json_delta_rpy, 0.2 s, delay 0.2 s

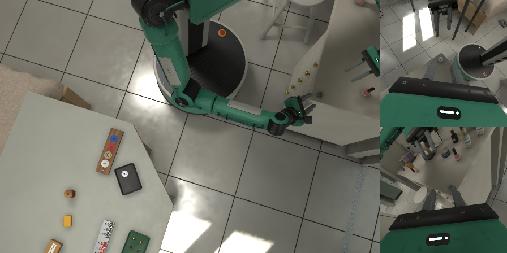R 565 158 870, -5 93 -37, 92 -11 -39, 40. L 561 336 913, -6 -75 -66, -100 9 -1, 37. Camera 597 -429 2179, -15 9 -99, 52 85 0

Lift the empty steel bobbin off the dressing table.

{"right": {"position": {"x": 1.8, "y": -21.8, "z": 13.5}, "rotation": {"roll": 4.5, "pitch": 5.5, "yaw": -0.2}}, "left": {"position": {"x": -0.5, "y": -17.7, "z": -30.2}}}
